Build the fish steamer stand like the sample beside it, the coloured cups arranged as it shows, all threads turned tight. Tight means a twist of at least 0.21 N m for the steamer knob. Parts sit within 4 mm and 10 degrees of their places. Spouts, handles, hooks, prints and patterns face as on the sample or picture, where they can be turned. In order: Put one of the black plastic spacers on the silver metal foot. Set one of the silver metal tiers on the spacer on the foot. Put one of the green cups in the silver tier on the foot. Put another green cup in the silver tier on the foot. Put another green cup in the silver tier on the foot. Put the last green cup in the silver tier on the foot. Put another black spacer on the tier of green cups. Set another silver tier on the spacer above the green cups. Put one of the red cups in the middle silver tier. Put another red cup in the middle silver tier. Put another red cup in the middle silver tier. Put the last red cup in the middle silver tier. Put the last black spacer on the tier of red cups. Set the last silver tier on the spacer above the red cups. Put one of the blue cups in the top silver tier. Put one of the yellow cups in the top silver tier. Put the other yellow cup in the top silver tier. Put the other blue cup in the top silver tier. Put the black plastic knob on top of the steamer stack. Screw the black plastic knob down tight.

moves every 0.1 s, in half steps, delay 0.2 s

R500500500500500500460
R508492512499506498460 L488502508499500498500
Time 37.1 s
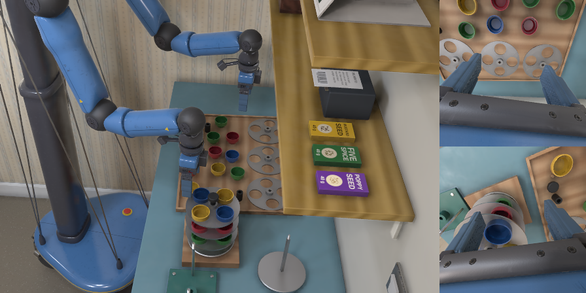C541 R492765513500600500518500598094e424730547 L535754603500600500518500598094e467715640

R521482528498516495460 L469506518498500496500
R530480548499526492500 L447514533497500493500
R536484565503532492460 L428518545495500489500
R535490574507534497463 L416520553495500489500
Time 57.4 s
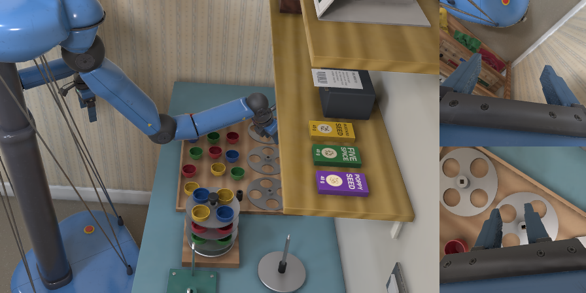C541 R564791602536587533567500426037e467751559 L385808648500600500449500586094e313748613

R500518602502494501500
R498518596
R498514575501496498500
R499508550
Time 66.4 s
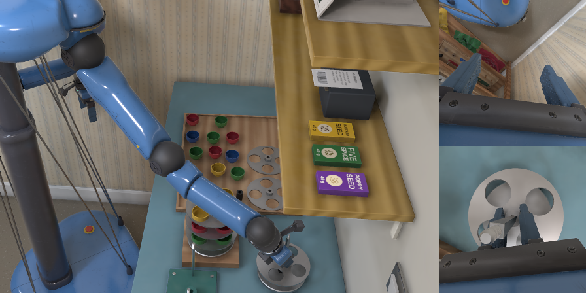C541 R563798471541586529557500418024e476730501 L385808648500600500449500586094e313748613

R500496500
R498476499
R495450496
R481428488498498499500
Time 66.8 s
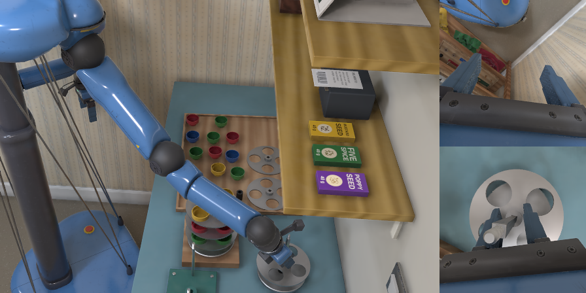C541 R563797471541587529557500418034e476731501 L385808648500600500449500586094e313748613

R464416482494498498500
R446428504492498500500
R440444532492498500500
R448458566492498500500
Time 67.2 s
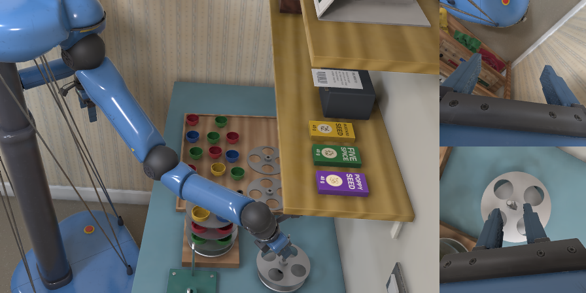C541 R557781469542587526558497418034e472736502 L385808648500600500449500586094e313748613

R463468591492498500500
R470476604492498500500
R474478605494498500527
R474480605494498500500
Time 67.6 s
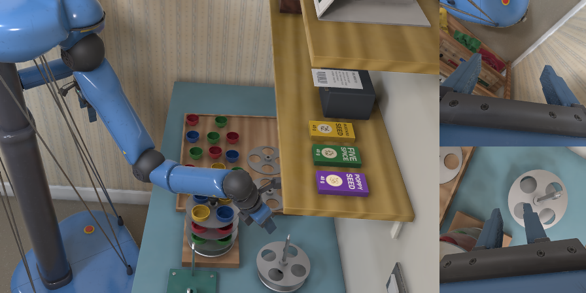C541 R547772484542588520559491419034e462748513 L385808648500600500448500586094e313748613

R474480605494498500500
R474486605493498502500
R473492607495498503500
R475498607494498505500
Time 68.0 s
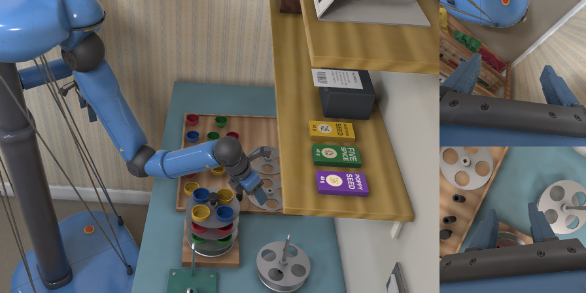C541 R541768507542589516559486421055e455756526 L385808648500600500449500586094e313748613

R475504607494498506500
R477510606496498507500
R477516606496496507500
R477522606495496509500
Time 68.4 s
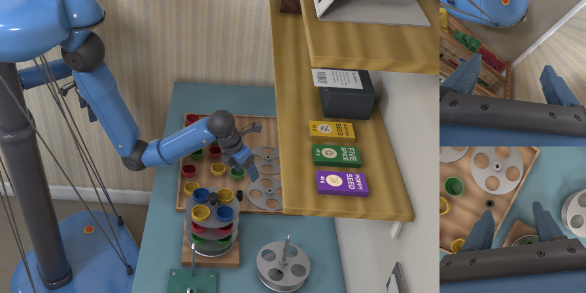C541 R535768531539591511561484422061e450760537 L385808648500600500449500586094e313748613

R480528605496498511500
R481534603498498512500
R481538601498496512500
R482542599498496512500
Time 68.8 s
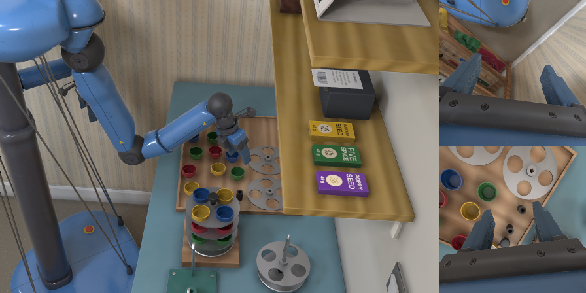C541 R530773554532594509563486424061e446762545 L385808648500600500449500586094e313748613

R484544598498498514500
R484544598498498514500
R484540593498496512500
R486532573499496510500
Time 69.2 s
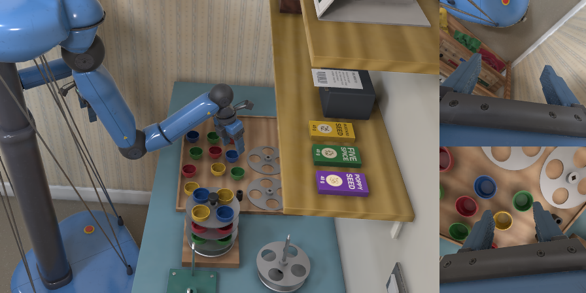C541 R526783576522597507566491425061e445762552 L385808648500600500449500586094e313748613

R491522550500498506500
R496510526
R498502508501500503500
hold
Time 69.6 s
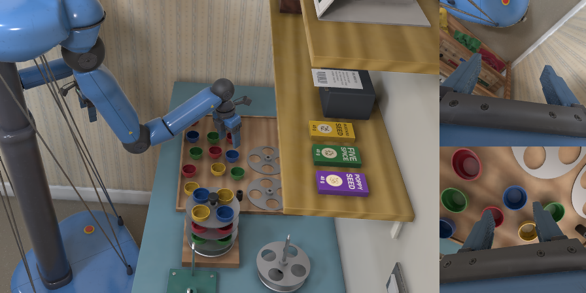C541 R524789591515599506568494427061e447761557 L385808648500600500449500586094e313748613

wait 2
R500500500
hold
R500502500
hold
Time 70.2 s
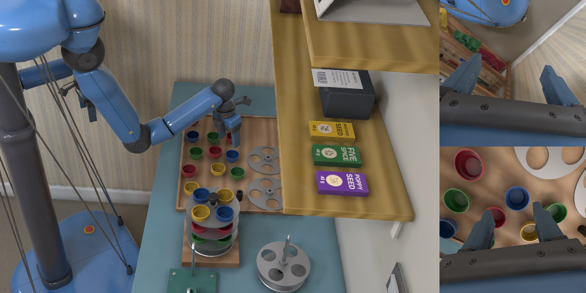C541 R523789591514599507568495427061e447761557 L385808648500600500448500586094e313748613

hold
hold
R500496500 L500496500
R500482500e500484500 L500484500e500484500
R500466500e498468499 L500468500e500466500
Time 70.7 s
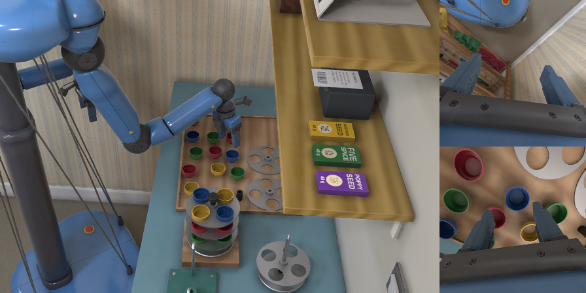C541 R523790591514599507568495427061e447761557 L385808648500600500449500586094e313748613

R500460500e498458499 L500460500e500458500
R498466499e498464499 L500466500e500464500
R500480500e498478499 L500478500e500478500
R500494500
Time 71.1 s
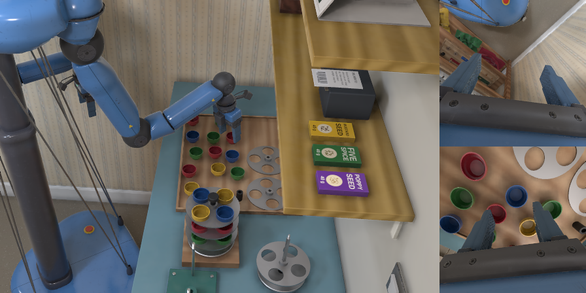C541 R524782591514599507568495427061e447755557 L385801648500600500449500586094e313742613

hold
L500500500
hold
hold
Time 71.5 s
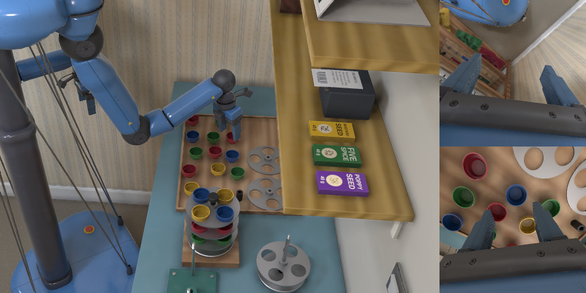C541 R523781591514599507568495427061e447752557 L385799648500600500449500586094e313739613

B499499501
B495495504
B489488509
R499498496 B483482513
B478476517
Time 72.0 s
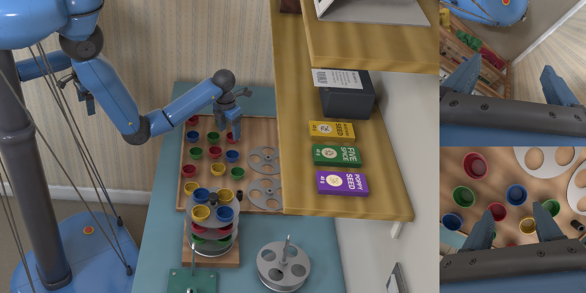C541 R523781591514599507569495427061e447752557 L384799647500600500448501585094e313739611

B474472520
B472468523
B470466525
B469464526
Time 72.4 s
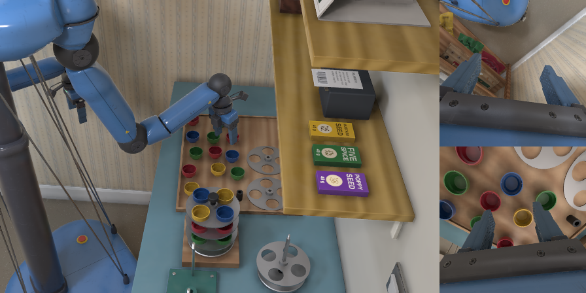C541 R519781584514599508572495431061e446752547 L378799632500600500443500582094e309739595

B468464526
B469465526
B471468524
B474471522
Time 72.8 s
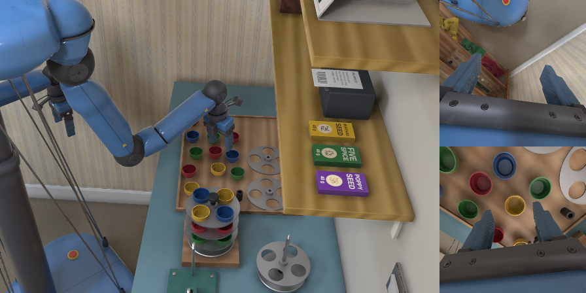C541 R515781575513599509578495437061e445752532 L370799611500600500437500577094e305739569

B477475519
B481479515
B486485511
B492491507
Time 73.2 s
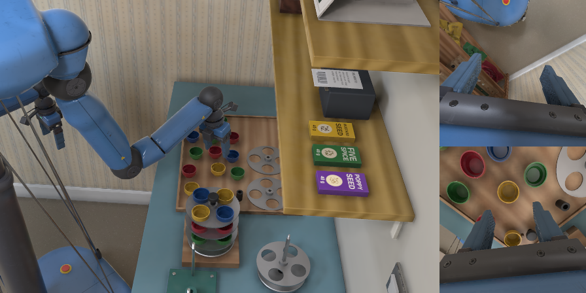C541 R512781568513599510581495442061e445752520 L365799595501600500432500574094e302739547

hold
hold
R498502508 B500500500
R491510516496496502500
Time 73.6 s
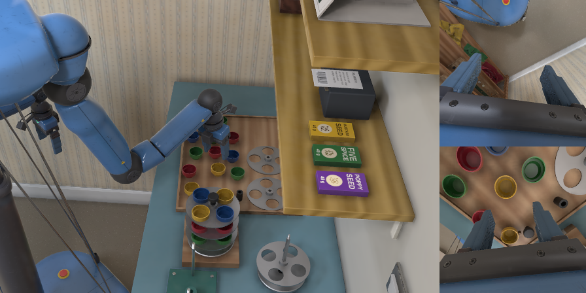C541 R512781565512599510583495444061e445752515 L364799589500600500431500572094e302739539

R481518524493492505500
R471526538489488507500
R462536554486484508500
R455542564485480510500
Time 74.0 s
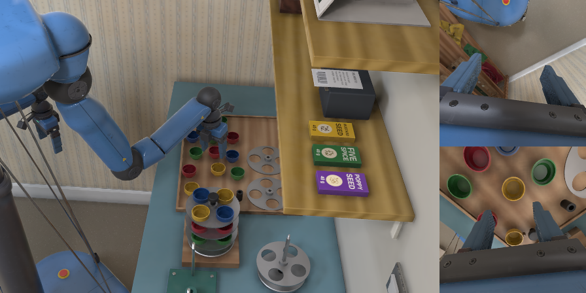C541 R509784570509599506585495448061e445752517 L364799590500600500431500572094e302739539

R453542568484480512500
R458538564484482512500
R462534557487484511500
R469528542492488509500
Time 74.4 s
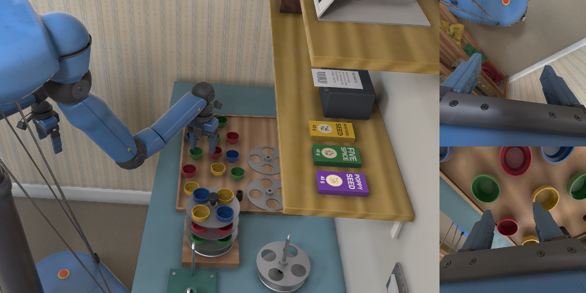C541 R499793584501600494592497461061e446749526 L364799590500600500431500572094e302739539

R479518527496492507500
R490508513
R498502503500498500500
hold
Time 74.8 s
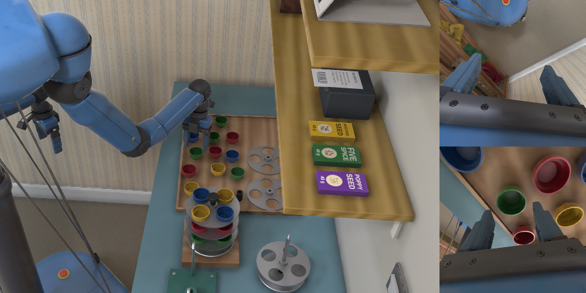C541 R493799592496599488595500469061e448744535 L364799590500600500431500572094e302739539

R500498500
hold
hold
R500516496
R500530496
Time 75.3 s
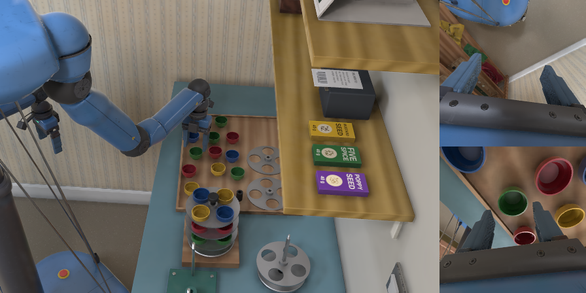C541 R493799592496599488595500469061e448744535 L364799590500600500431500572094e302739539

R500534496
R501528498
R500518500
hold
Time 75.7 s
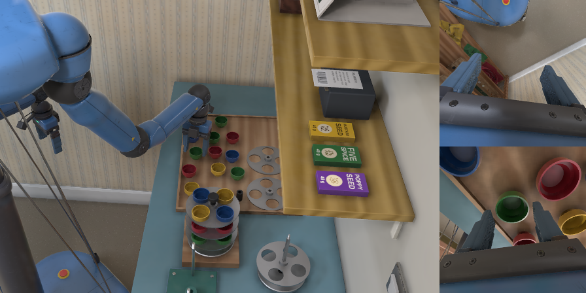C541 R493805591496599488595500469061e448744534 L364799590500600500431500572094e302739539

hold
R500498500500500500481
hold
hold
hold
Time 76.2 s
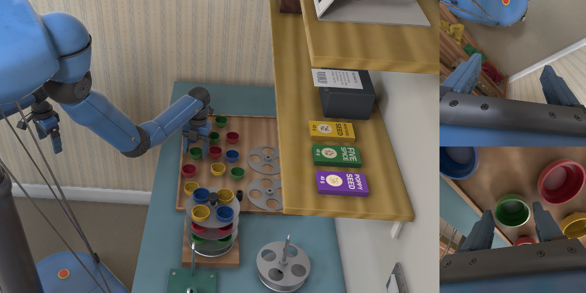C541 R493806591496599488595500469061e448744534 L364799590500600500431500572094e302739539

hold
hold
R500496500
R501476498
R504452493500498500500
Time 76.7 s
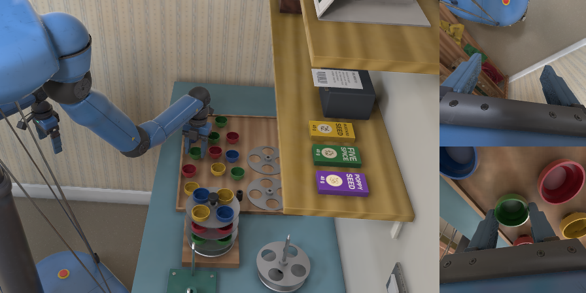C541 R493806591496599488595500469049e448744534 L364799590500600500431500572094e302739539

R522444471500492500500
R542448444500484500500
R558466425502478501500
R566484416502476501500
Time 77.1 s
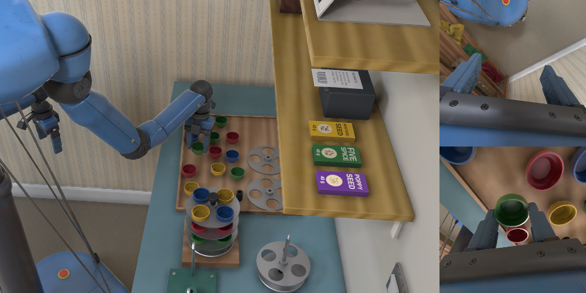C541 R497796587497599488596500474049e448745533 L364799590500600500431500572094e302739539

R568494412500476500500
R567496414500476500500
R567496414500476500500
R567496414500476500500
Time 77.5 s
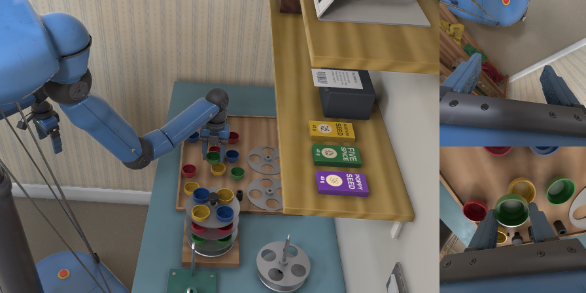C541 R511793568499599489600501492049e451747525 L364799590500600500431500572094e302739539

R568496415500474500500
R568496415501474498500
R567496414501476498500
R567494414498476499500
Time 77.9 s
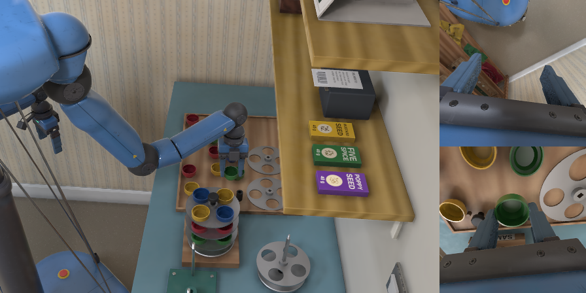C541 R524792552500599490600501508049e456747518 L364799590501600500431500572094e302739539

R568494415498476499500
R567496414500476500500
R567496414500474500500
R567494414499474497500
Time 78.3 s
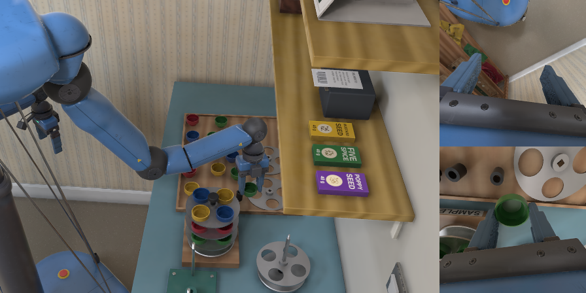C541 R541791530503599490596500529049e463745512 L364799590500600500431500572094e302739539

R567494414499476497500
R567494414498476499500
R567494414498476499500
R567496417498476499500
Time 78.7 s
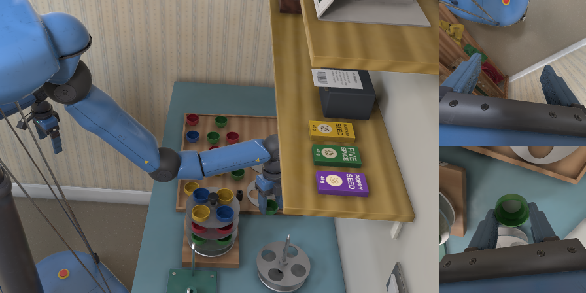C541 R556790511505599491588500547049e473740505 L364799590500600500431500572094e302739539

R567496417498474499500
R566494416499474497500
R557496418501478498500
R549498420500480500500
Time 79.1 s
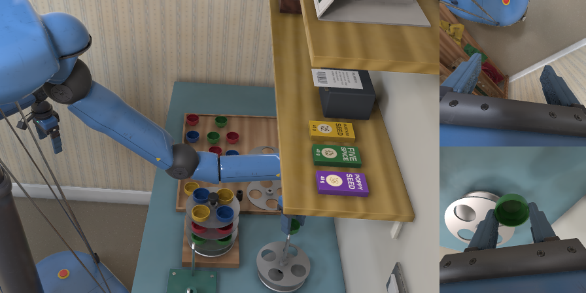C541 R571790492507599491578500563049e486729498 L364799590500600500431500572094e302739539

R527504418498480499500
R498514413498484499500
R478520427498490499500
R469514454
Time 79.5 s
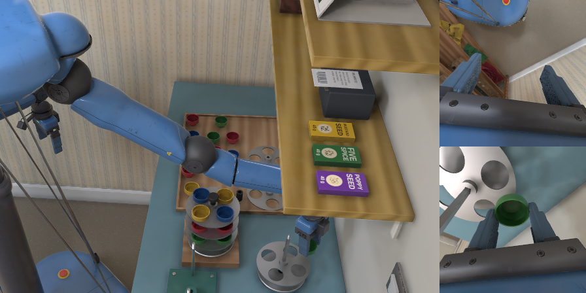C541 R579791473508599492567500574049e497714488 L364799590500600500431500572094e302739539

R472510477
hold
R499500502500500500500
hold
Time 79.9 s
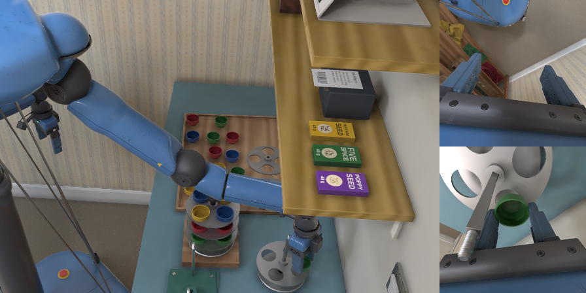C541 R574794464509599492565500576049e491721483 L364799590500600500431500572094e302739539

R500500500
R497506498
R495516497
R497522498
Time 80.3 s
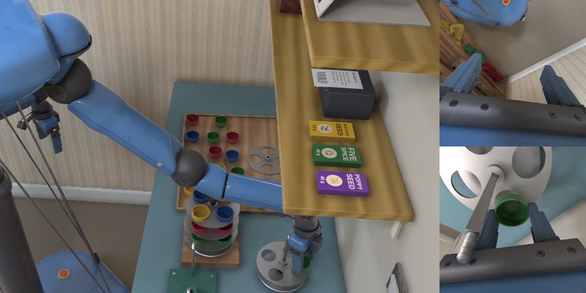C541 R574794464509599492565500576049e491722483 L364799590500600500431500572094e302739539

R498524499500500500510
R500518500
R500508500
hold
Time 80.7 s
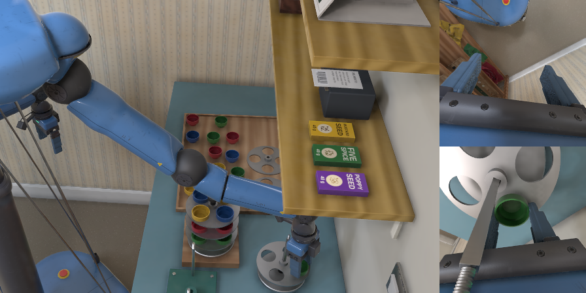C541 R573799463509599492565500576049e491721483 L364799590500600500431500572094e302739539

hold
hold
hold
R502486501
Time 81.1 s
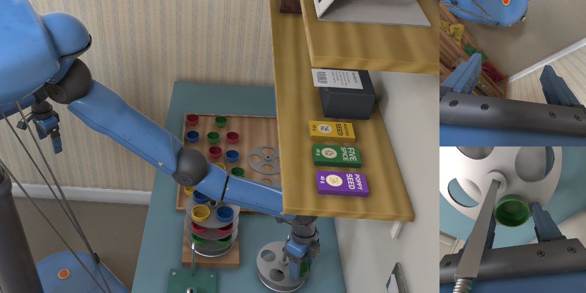C541 R573799463509599492565500576059e492720483 L364799590500600500431500572094e302739539

R502462501
R508446518500506500500
R515440546498514499500
R516454572497518498500
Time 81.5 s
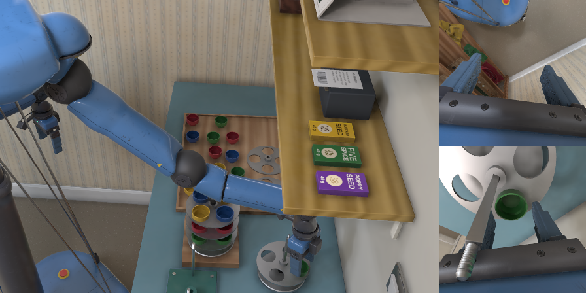C541 R574794464509599492565500576059e491722483 L364799590500600500431500572094e302739539

R509480591497520498500
R494502598498520499500
R477508598498518499503
R462510596498514499500
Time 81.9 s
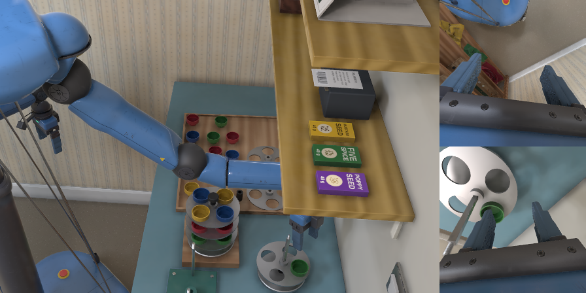C541 R576786481509599489575500566059e491723491 L364799590500600500431500572094e302739539

R456510595498512499500
R454512591498512499500
R452512590498512499503
R449514591498510499500
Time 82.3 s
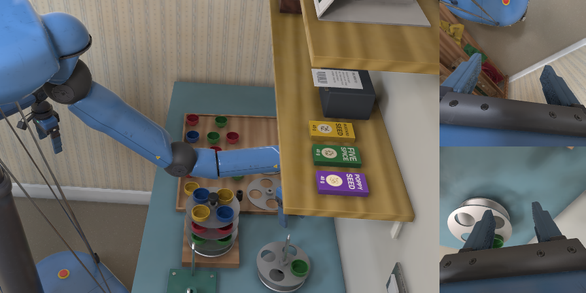C541 R568789502509599486582501557061e484731501 L364799590500600500431500572094e302739539

R449514591498510499500
R450514589500510500500
R450512589500510500500
R450512589498510499500
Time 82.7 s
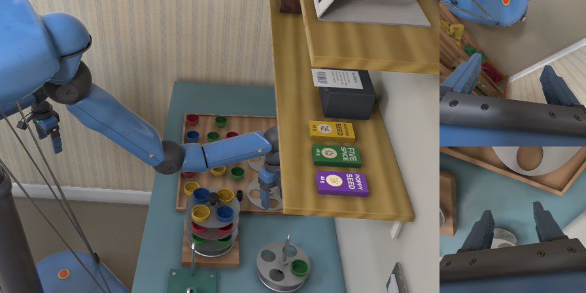C541 R556792522509598484587501550062e475737510 L364799590500600500431500572094e302739539

R448514590498510499500
R449514591500510500500
R450512589500512500500
R451512587498510499500
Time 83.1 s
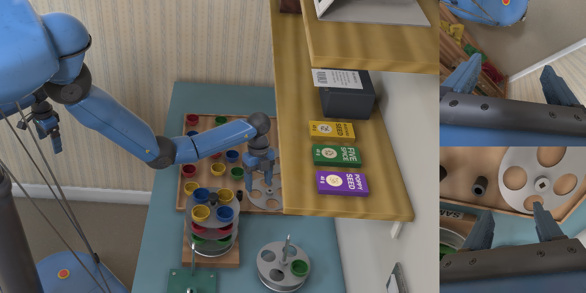C541 R545795542508598482590501543062e469740518 L364799590500600500431500572094e302739539

R451512585498510499500
R459510571501508498500
R470508552501506498500
R483504529
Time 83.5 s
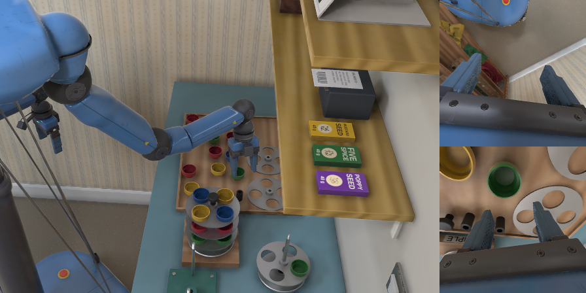C541 R534797561507598480593500536062e465740527 L364799590500600500431500572094e302739539

R496500511
hold
hold
hold
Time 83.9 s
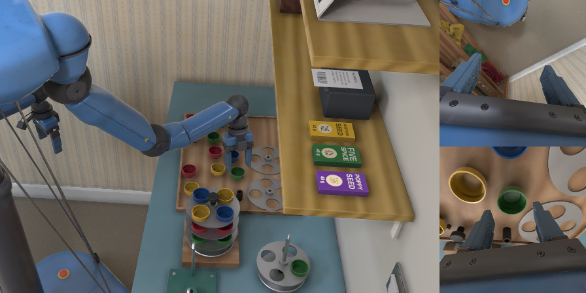C541 R531798567507598480594500534062e463739530 L364799590500600500431500572094e302739539

hold
R498516499
R498532499
R501534498
R503528499
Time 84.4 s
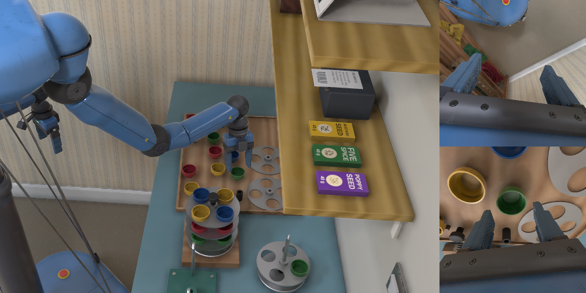C541 R531799567507598481594499534062e464739530 L364799590500600500431500572094e302739539

R500516500
hold
hold
R500500500500500500480
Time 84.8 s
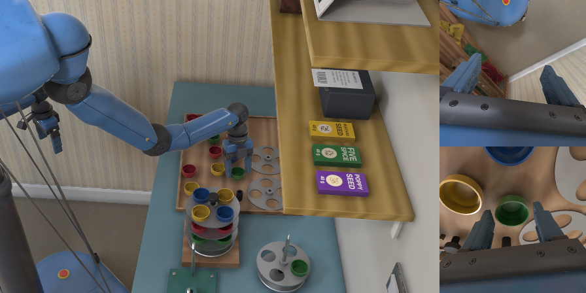C541 R531806567507598480594500534062e464739530 L364799590500600500431500572094e302739539

R500500500
hold
hold
hold
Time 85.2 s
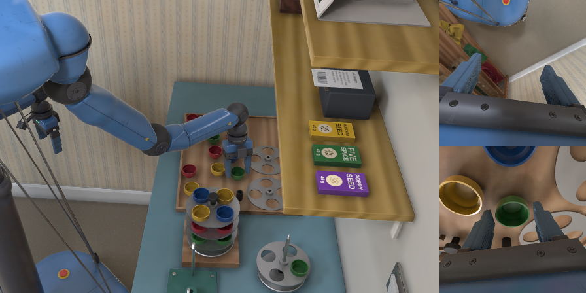C541 R531806567507598481594500534062e464739530 L364799590500600500431500572094e302739539

hold
R500496500
R501476498
R502456492500502500500
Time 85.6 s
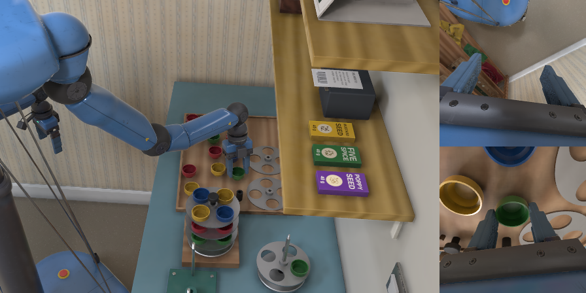C541 R531806567507598481594500534050e464739530 L364799590500600500431500572094e302739539

R514452464500510500500
R527458430500520500500
R535468412501524503500
R537476406501526503500
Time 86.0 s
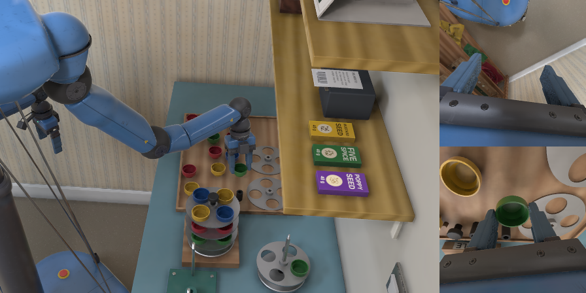C541 R533798564507598481595499531050e464740528 L364799590500600500431500572094e302739539

R539480405500526500500
R537482406498526499500
R537480406498526499500
R538480407498524499500
